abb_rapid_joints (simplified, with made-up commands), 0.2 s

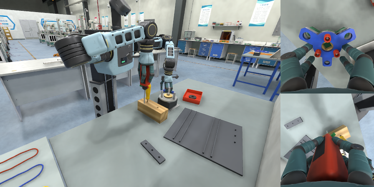R joints 108 65 -85 125 -71 102 112, 369 -223 256, 0 1 -100, -65 76 1, 16, tips 20 -15 129, 19 17 130, -19 19 131, -19 -17 130. L joints 103 43 -121 118 -90 66 22, 392 145 46, -3 -2 -100, 64 -77 0, 66, tips 19 41 131, 19 -41 131, -19 -40 131, -19 41 131. Torso joints 668. Base. Camera 610 -782 476, -39 81 -44, 90 44 2
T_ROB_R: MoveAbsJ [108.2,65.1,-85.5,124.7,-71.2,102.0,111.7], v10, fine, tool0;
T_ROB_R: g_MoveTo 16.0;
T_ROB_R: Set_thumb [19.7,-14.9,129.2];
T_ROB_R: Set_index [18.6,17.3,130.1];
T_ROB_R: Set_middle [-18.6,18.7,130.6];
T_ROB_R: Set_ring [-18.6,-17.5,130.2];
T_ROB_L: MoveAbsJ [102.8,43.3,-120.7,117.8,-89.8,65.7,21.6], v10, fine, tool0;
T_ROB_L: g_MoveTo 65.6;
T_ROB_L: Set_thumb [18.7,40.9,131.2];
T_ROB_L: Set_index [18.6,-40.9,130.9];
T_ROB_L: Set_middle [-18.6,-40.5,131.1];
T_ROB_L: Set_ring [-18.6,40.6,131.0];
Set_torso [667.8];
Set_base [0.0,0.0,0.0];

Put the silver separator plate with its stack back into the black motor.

T_ROB_R: MoveAbsJ [108.3,65.0,-85.4,124.7,-71.1,102.1,111.7], v10, fine, tool0;
T_ROB_R: g_MoveTo 1.5;
T_ROB_R: Set_thumb [18.2,12.5,113.7];
T_ROB_R: Set_index [19.6,-24.6,101.1];
T_ROB_R: Set_middle [-17.6,-24.3,100.6];
T_ROB_R: Set_ring [-17.6,24.2,100.5];
T_ROB_L: MoveAbsJ [101.9,43.1,-121.2,117.4,-90.9,64.9,21.9], v40, fine, tool0;
T_ROB_L: g_MoveTo 66.1;
T_ROB_L: Set_index [18.6,-41.3,130.9];
T_ROB_L: Set_middle [-18.6,-40.1,131.1];
T_ROB_L: Set_ring [-18.6,41.0,131.0];
